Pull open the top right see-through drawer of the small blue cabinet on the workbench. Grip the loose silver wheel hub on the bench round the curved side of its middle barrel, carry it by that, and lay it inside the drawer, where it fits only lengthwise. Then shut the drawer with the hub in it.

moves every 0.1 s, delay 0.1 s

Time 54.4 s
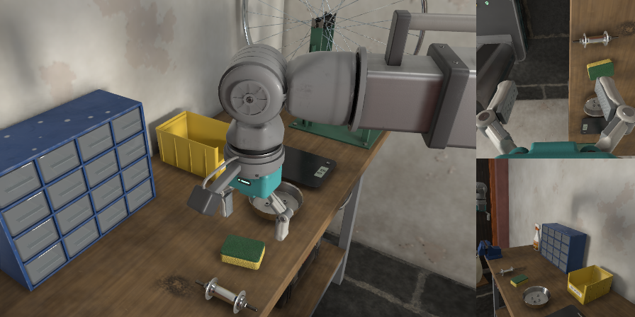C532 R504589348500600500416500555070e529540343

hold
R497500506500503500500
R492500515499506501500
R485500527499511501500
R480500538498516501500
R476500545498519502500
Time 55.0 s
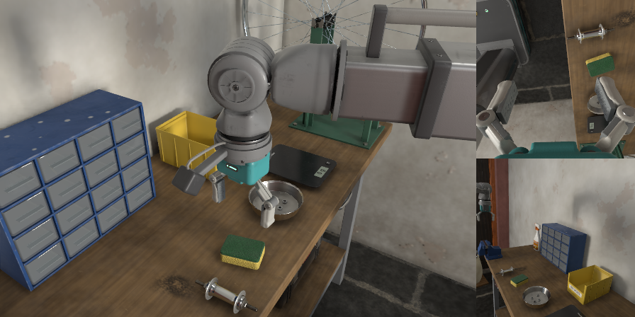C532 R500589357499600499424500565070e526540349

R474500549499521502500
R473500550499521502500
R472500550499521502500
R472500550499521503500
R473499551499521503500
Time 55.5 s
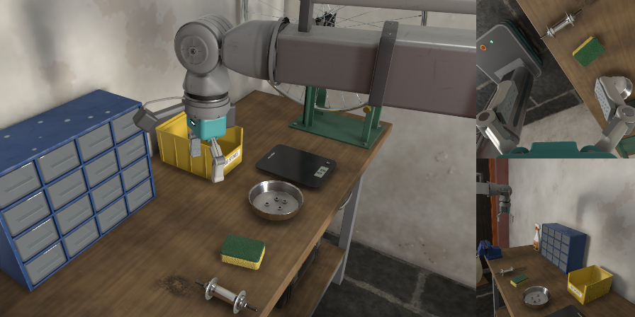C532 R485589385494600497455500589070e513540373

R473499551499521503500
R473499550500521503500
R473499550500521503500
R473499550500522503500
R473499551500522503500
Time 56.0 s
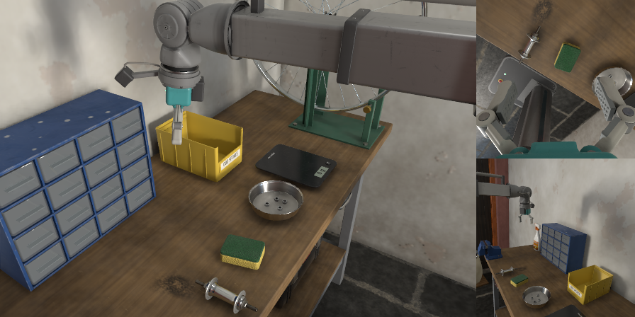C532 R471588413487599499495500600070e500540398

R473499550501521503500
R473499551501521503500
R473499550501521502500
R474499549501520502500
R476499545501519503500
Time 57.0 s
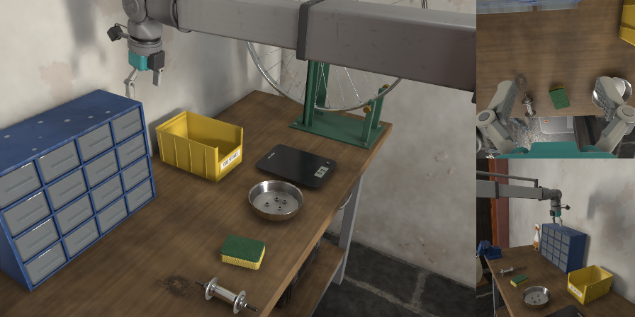C532 R448588457483598511555500583070e477540436

hold
hold
R499502499
R500508499e500508500
R500515500e500516500
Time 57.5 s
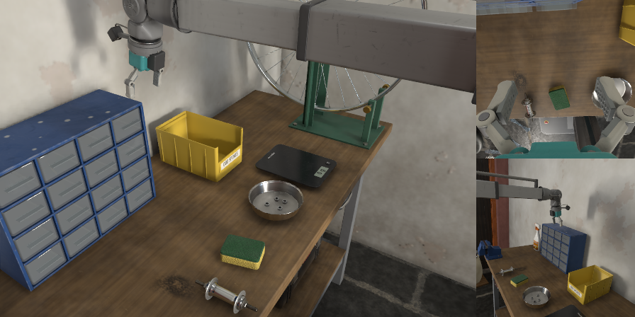C532 R448588457483598512555500583070e477540436

R500522500e499520501
R500527500e498522501
R500529500e498522501
R500528500e499522501
R500528500e500522500
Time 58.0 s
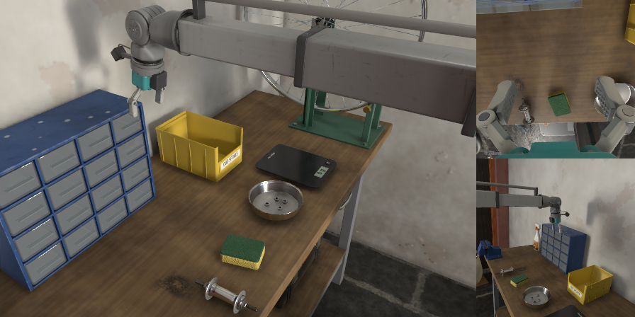C532 R448600457483598511555500583070e476551436

R500527500e500521500
R500528500e500521500
R500527500e500522500
R500523500e501522499
R500516500e501517499
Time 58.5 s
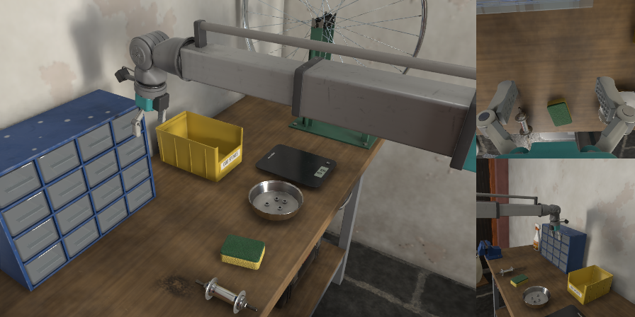C532 R448613457483598511555500583070e476564436

hold
R500500499
hold
R500500500
hold
R498500502
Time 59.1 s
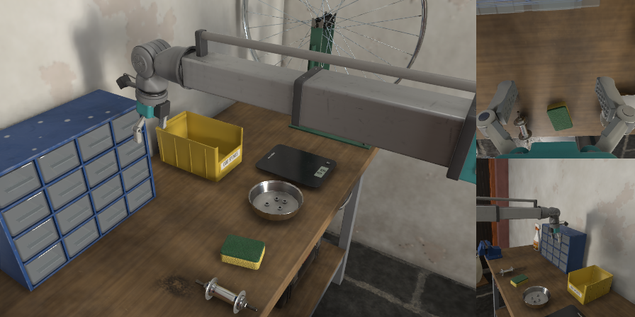C532 R448615457483598512555500583070e477568436

R492500505
R487500510
R483500513500501500500
R481500515
R481500515
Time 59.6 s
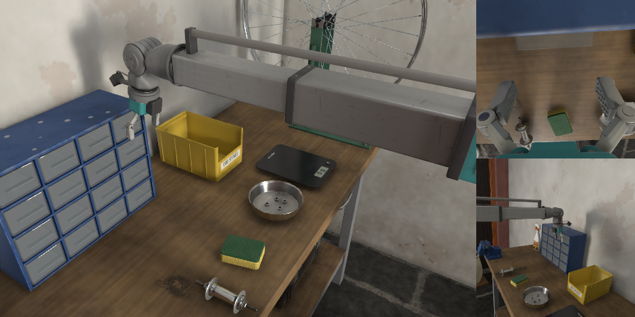C532 R442615462483598512556500583070e472568440

R482500513
R486500510
R490500507
R495500503
hold
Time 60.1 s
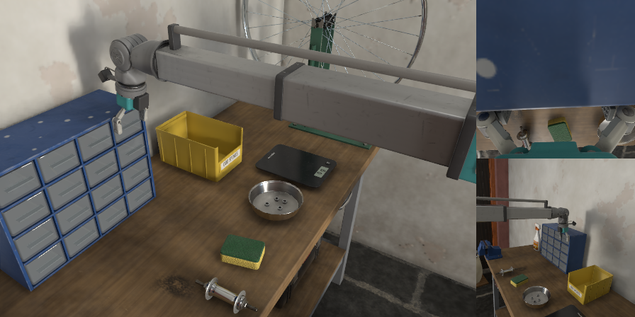C532 R435615467483598511556500583069e463568446

hold
R498500501500501500460
R498500501500501500460
R498501501500500501460
R498501502500500501460
R499501503501501500460
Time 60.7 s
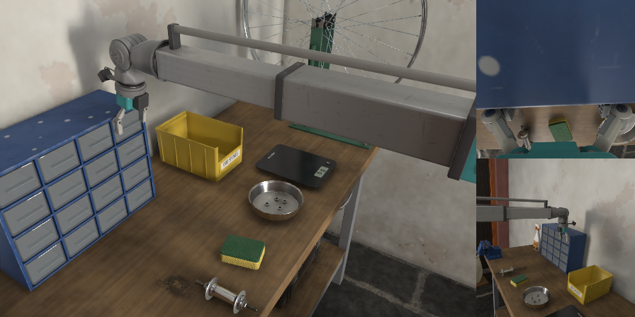C532 R435615467483598511555501583060e463568446

R498500503501501500490
R498501503501501500490
R498501503501501500490
R500501501
R508501496
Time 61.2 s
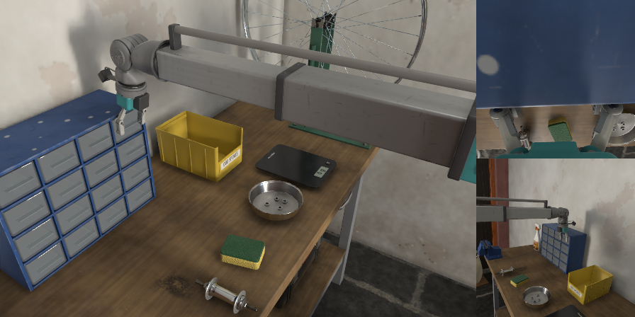C532 R435615467482598511555500583055e463568446

R518501490
R527501484
R532501480
R534501478
R533501479500501499500
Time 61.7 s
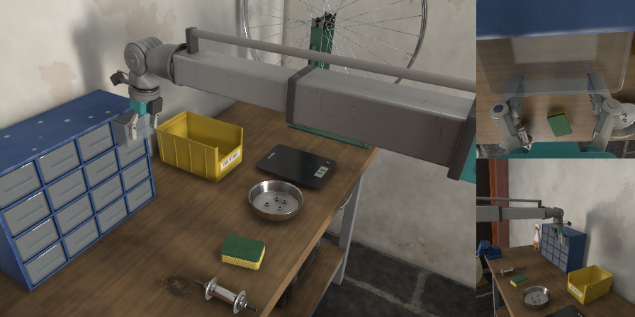C532 R445615460482598512555500583055e473568439

R529500481
R525500484
R519500487
R513501491
R506501495
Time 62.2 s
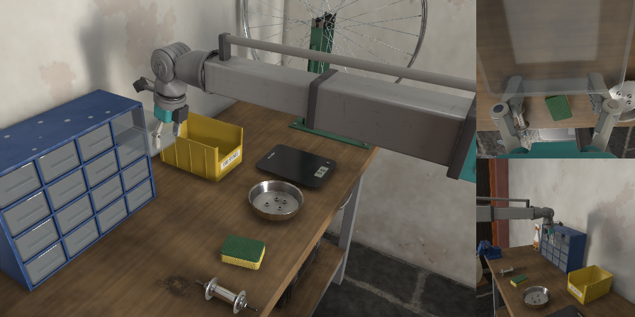C532 R460615451482598512555500583055e488568430

hold
hold
R501500498500501499515
hold
R501500499
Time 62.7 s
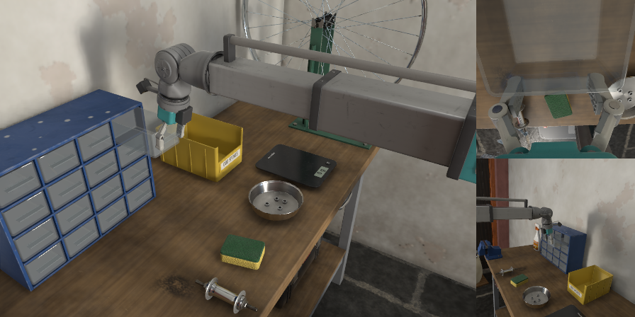C532 R461616449482598512556500583058e489568429

hold
hold
hold
R502500498
R510500493
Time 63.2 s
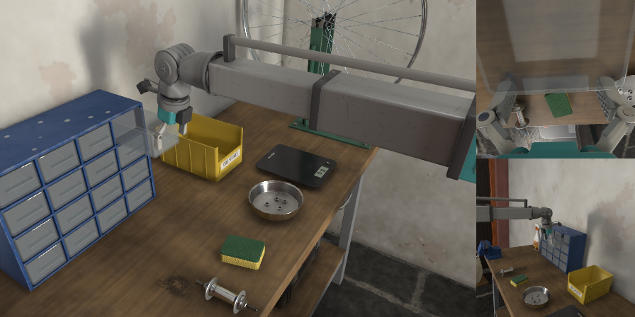C532 R461615449483598512556500583070e490568428

R517500484
R522501471499499498500
R523501459498499497500
R522501452497499496500
R523501449497499495500
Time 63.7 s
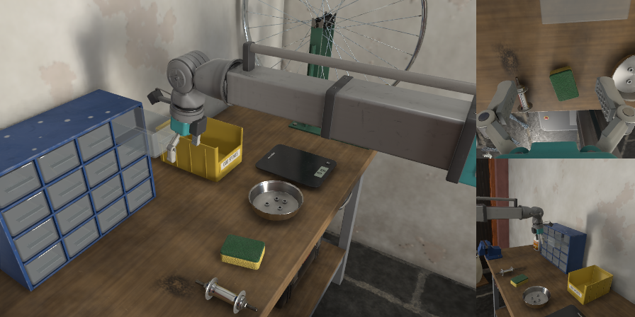C532 R471616434486598510555500583070e498568417

R523501449497498495500
R523501449497498495500
R523501449497499495500
R522501450497499495500
R521501453497498496500
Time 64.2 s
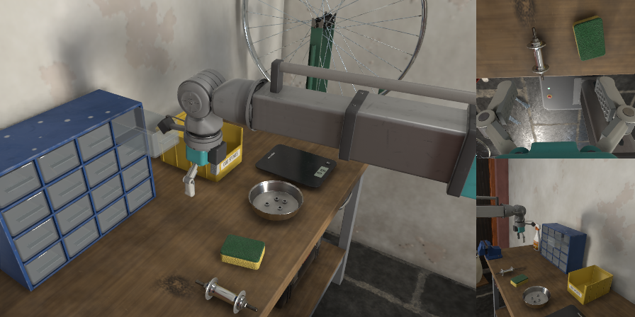C532 R484616406495600504553499585070e507568394

R518500459497498496500
R514500469497499497500
R509500479498500498500
R504500491
hold
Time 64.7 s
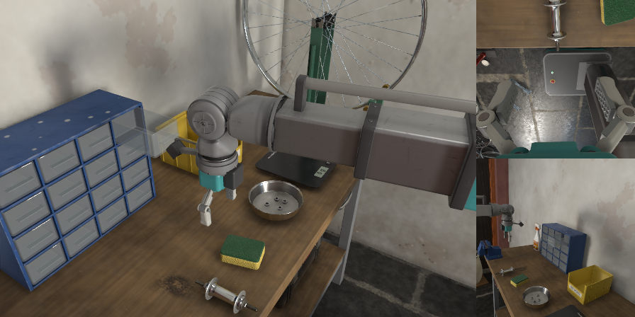C532 R491617388500600500551500586070e514568378

hold
R500500500
hold
R500503500e500504500
R500509500e500509500
R500516500e500516500
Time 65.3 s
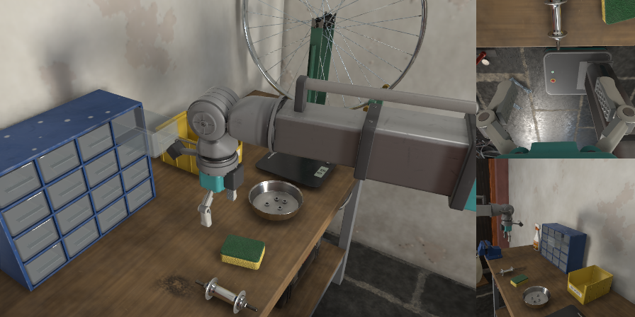C532 R491617388500600500551500586070e514568378

R500521500e500520500
R500525500e500522500
R500528500e500522500
R500528500e500522500
R500527500e500521500
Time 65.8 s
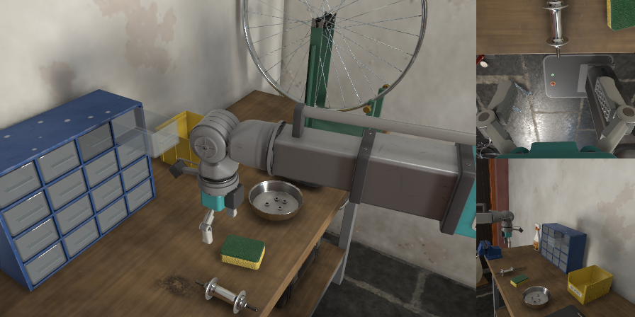C532 R491628388500600500551500586070e514579378

R500528500e500522500
R500528500e500521500
R500529500e500521500
R500528500e500522500
R500529500e500522499
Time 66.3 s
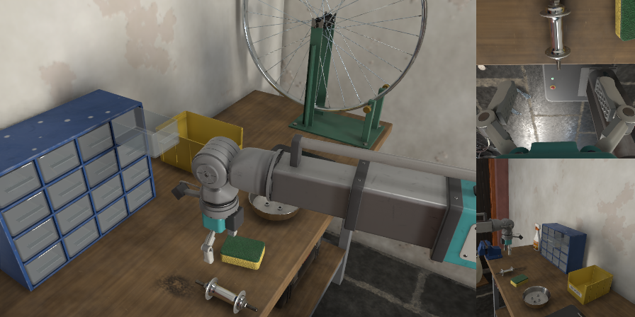C532 R491640388500600500551500586070e514592378

R500529499e500522499
R500528499e500521499
R500528500e500522500
R500528500e500522500
R500527500e500521500
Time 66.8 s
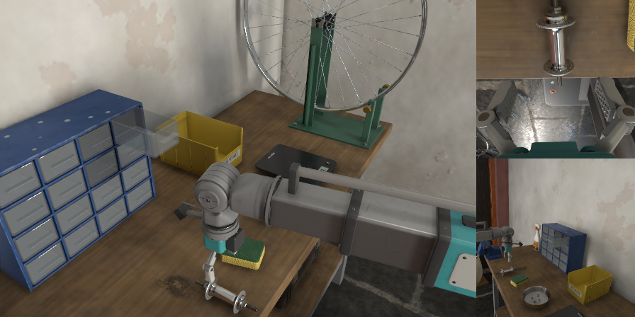C532 R491653388500600500551500586070e514604377

R500524500e500522500
R500518500e500518500
R500510500e500510500
hold
hold
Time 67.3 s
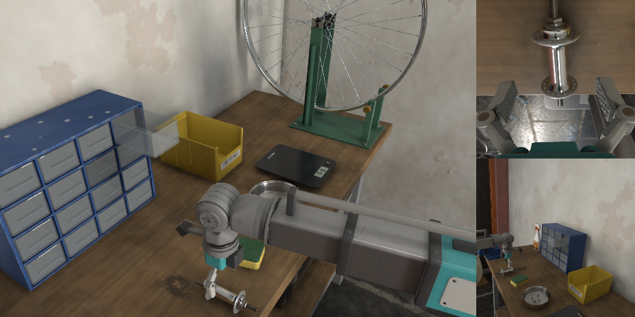C532 R491663388500600500551500586070e514614377

hold
R500504500e500504500
R500512500e500512500
R500520500e500519500
R500524500e500522500
